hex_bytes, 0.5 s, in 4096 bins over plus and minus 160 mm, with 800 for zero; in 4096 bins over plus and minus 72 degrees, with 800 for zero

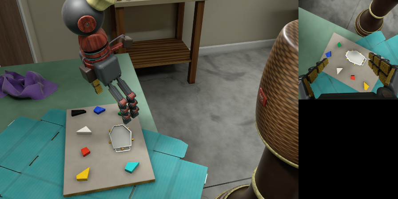R -93 472 590, 13 97 18, 67 5 -74, 132. Camera 584, 0 61 79, 100 0 0

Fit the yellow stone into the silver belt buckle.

4AB8A87747C76DE857000
